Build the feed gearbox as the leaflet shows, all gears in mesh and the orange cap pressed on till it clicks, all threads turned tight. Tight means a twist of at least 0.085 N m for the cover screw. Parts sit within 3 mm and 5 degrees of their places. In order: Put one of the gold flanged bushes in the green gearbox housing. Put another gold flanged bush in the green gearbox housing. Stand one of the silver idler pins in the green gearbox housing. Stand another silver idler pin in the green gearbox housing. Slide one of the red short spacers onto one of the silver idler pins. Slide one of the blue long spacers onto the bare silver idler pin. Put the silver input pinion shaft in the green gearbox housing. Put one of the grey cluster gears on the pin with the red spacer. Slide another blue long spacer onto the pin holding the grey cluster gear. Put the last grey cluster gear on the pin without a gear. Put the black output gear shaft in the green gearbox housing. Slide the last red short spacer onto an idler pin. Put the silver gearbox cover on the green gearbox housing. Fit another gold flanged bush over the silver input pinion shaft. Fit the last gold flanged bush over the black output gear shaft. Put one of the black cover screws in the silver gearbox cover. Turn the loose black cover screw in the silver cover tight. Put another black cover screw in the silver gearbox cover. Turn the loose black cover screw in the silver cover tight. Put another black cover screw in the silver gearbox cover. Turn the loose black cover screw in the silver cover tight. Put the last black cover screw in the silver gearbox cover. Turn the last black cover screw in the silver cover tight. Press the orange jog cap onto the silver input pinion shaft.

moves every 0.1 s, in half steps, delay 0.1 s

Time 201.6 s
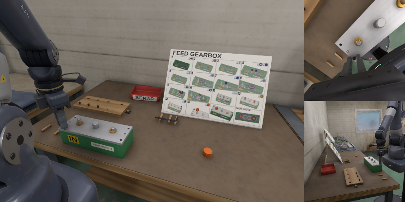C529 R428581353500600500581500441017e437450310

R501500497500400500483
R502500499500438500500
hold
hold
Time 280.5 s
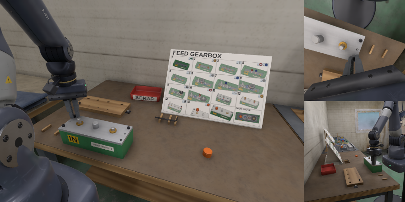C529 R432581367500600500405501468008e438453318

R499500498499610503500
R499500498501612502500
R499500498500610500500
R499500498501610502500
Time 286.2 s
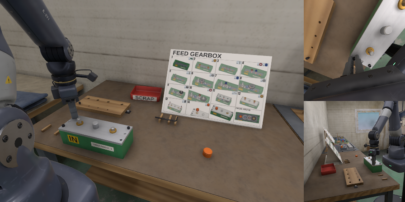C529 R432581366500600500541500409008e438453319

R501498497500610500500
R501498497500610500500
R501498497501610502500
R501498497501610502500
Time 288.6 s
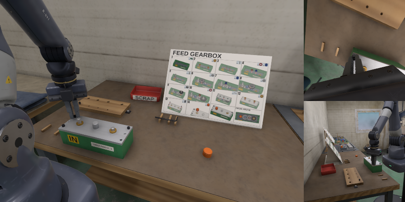C529 R432582366500600500594500535008e438453319

R500498500501500502510
R500498500501500502509
R499500498500498500500
hold
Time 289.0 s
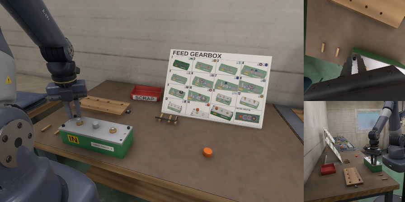C529 R432582366500600500594500534017e438453318

R502500499500492500500
R502498499500454500500
R502498499500412500500
R502498499500394500500
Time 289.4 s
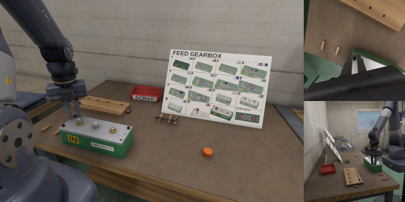C529 R432582366500600500587500549017e438453319

R502500499500390500500
R500500500500390500500
R499500498500390500500
R501498497500390500500
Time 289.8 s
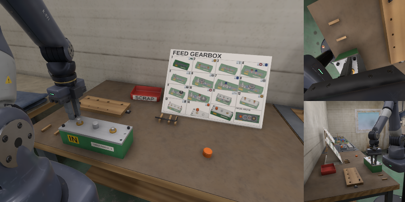C529 R432582366500600500524500597017e438453319

R502498499500390500500
R502498499500390500500
R500500500500390500500
R502500499502390499500
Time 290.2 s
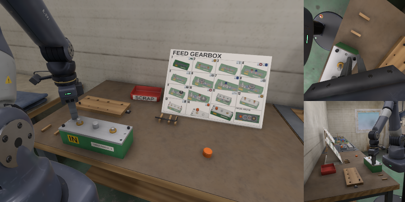C529 R432581366500600500444500583017e438453319

R502500499502390499500
R501498497500390500500
R499498498500390500500
R500498500500390500500
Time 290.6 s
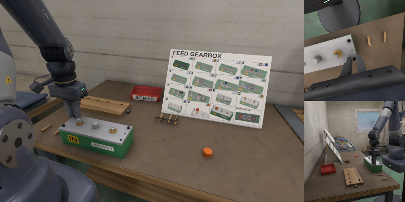C529 R432582366500600500401500514017e438453318

R502500499499390498500
R502500499499390498500
R502500499500390500500
R502498499500390500500
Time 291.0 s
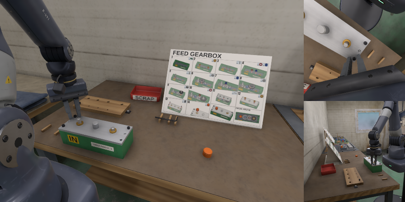C529 R432581366500600500424500435017e438453319

R501498497502390499500
R499500498502390499500
R500500500500390500500
R502498499500390500500
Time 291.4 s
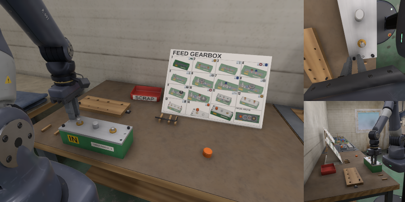C529 R432581366500600500497500400017e438453318

R502498499500390500500
R501500497500392500500
R502500499500396500483
R502498499502436499500
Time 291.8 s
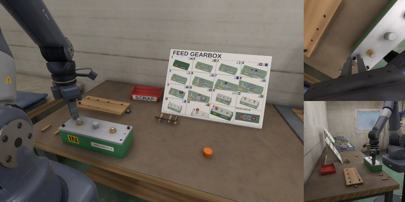C529 R432581366500600500572500430017e438453318

R500498500502478499500
hold
R500498500500508500500
R500500500500548500500
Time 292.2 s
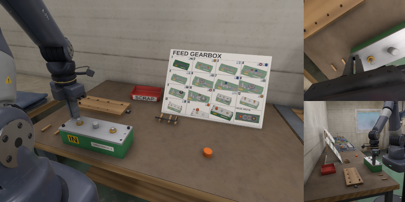C529 R432581366500600500589500454009e438453318

R500500500500588500500
R500500500501606502500
R501500497501610502500
R501500497500610500500
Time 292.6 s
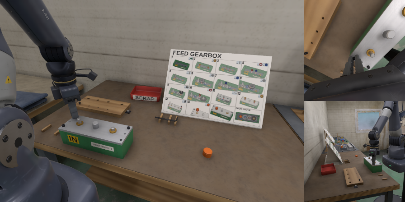C529 R432581366500600500551500414009e438453318

R501500497498612501500
R501500497499612503500
R501500497501610502500
R501500497500608500500
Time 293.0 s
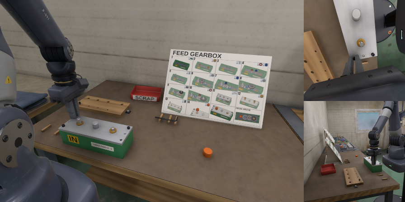C529 R432581366500600500470500405009e438453318

R501500497498610501500
R501500497498610501500
R501500497500610500500
R501500497501610502500
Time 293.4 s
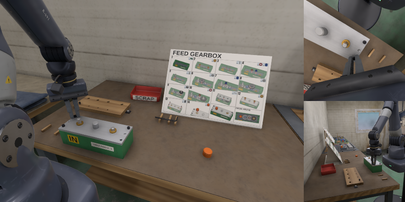C529 R432581367500600500409500458009e438453319

R499500498501608502500
R499500498498610501500
R499500498499612503500
R499500498501610502500
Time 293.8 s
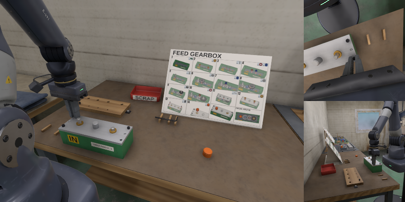C529 R432582367501600500408500540009e438453319

R499500498501610502500
R499500498500610500500
R499500498500612500500
R499500498501610502500
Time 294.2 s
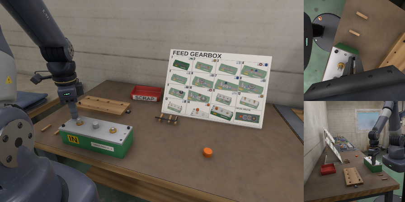C529 R432582366501600500468500595009e438453319

R499500498501610502500
R499500498501610502500
R499500498501610502500
R499500498501610502500
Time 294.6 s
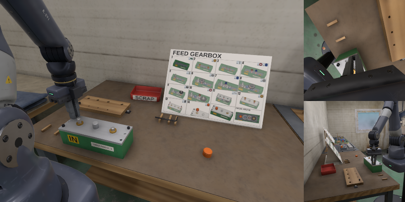C529 R432582366500600500549500587009e438453319

R499500498500604500500
R499500498500564500500
R499498498501522502500
hold
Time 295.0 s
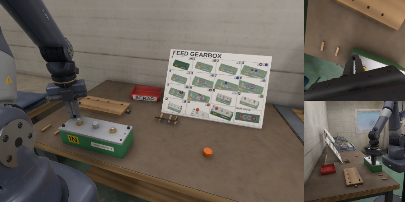C529 R432582366501600500593499536009e438453319

hold
R499498498500498500510
R499498498500498500509
hold
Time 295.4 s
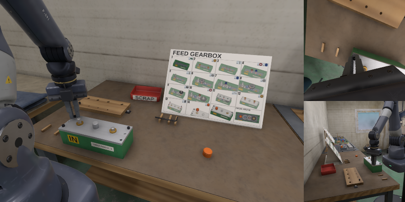C529 R432582366500600500594500535014e438453318

hold
R502500499500492500500
R502500499500454500500
R500500500500414500500
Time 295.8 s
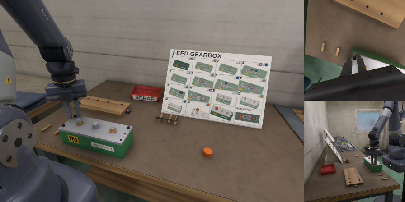C529 R432582366500600500593500537018e438453318

R500500500500396500500
R502498499500392500500
R502498499500392500500
R502500499500390500500
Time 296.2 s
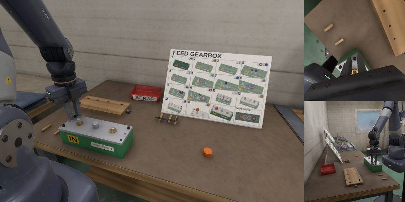C529 R432582366500600500545500589018e438453318

R502500499500390500500
R502498499500390500500
R499498498500390500500
R499500498502392499500
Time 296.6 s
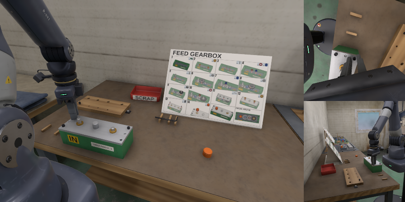C529 R432581366500600500463500593018e438453319

R502500499502392499500
R502498499499390498500
R502498499499390498500
R499500498500390500500
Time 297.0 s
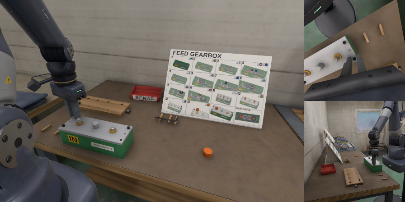C529 R432581366500600500407500536018e438453318

R502500499500392500500
R502500499500392500500
R502498499500392500500
R501498497500390500500
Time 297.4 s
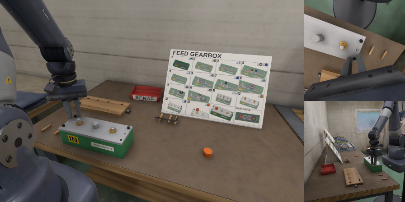C529 R432582366500600500410500455018e438453319

R499500498500392500500
R500500500502392499500
R502500499502390499500
R502498499499390498500
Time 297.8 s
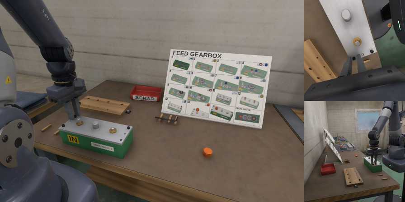C529 R432581366500600500472500404018e438453318

R502498499499392498500
R502500499500390500500
R501500497500392500500
R499498498500392500500
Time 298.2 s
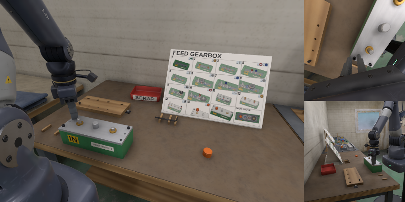C529 R432581366500600500553500415018e438453319

R500498500500390500500
R502500499500400500482
R502500499500438500500
R502498499501478502500
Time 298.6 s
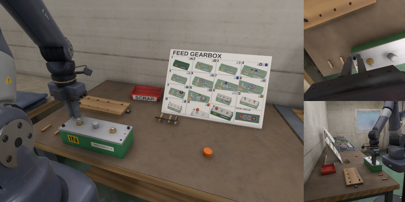C529 R432581366500600500598500479016e438453319

R500498500
R500498500502508499500
R500498500502546499500
R500498500500588500500
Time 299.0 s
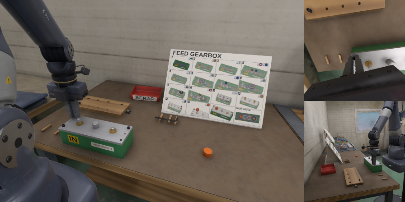C529 R432581366500600500599500487009e438453318

R500498500501606502500
R500498500501610502500
R502498499500610500500
R502498499500608500500
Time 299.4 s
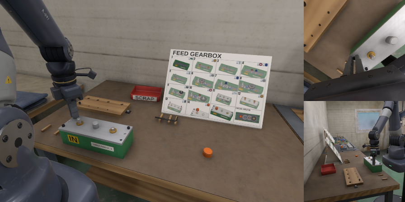C529 R432581366500600500564500423009e438453318

R502498499500608500500
R502498499501610502500
R501498497501610502500
R501500497500610500500
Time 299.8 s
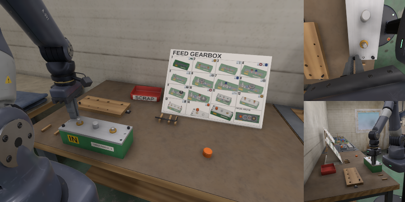C529 R432581366500600500488500401009e438453318

R501498497498610501500
R501498497499610503500
R501498497501608502500
R501500497500610500500
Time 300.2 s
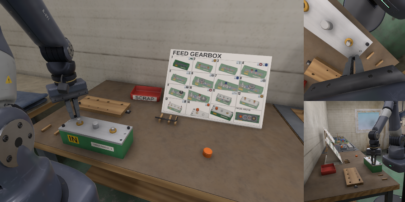C529 R432582367500600500418500443009e438453319

R501500497498610501500
R500500496499608503500
R500500496501610502500
R499500496500610500500
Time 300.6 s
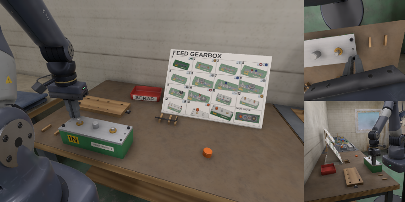C529 R432582367500600500402500521009e438453319

R499500496498608501500
R499500496499608503500
R499500496501610502500
R499500498501610502500
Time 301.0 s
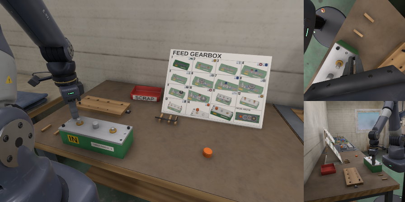C529 R433582367500600500450500587009e438453319

R499500498501610502500
R499498498501608502500
R499500498501608502500
R499500498501610502500
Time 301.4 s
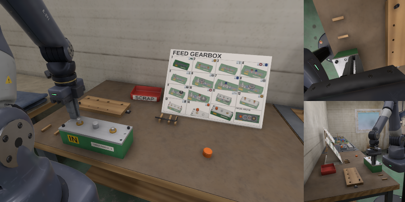C529 R433582366500600500530500595009e438453319

R499500498499608503500
R499500498498600501500
R499500498500562500500
R500498500500522500500
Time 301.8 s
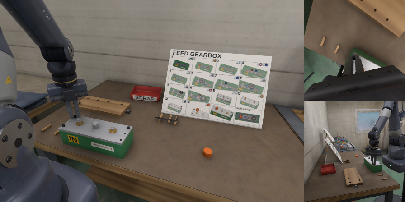C529 R432582366500600500590500544009e438453319

hold
hold
R500498500501500502510
R500498500501500502508
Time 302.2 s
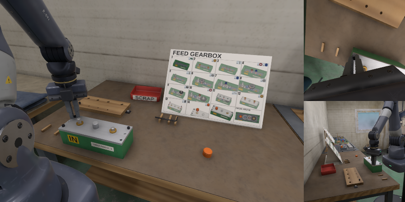C529 R432582366500600500594500535009e438453319

hold
hold
R501500497502492499500
R501500497502454499500
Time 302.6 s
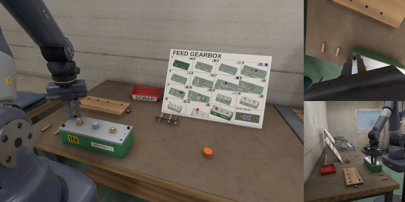C529 R432581366500600500594500535017e438453319

R499500498500412500500
R500500500499394498500
R502500499499392498500
R502500499500390500500
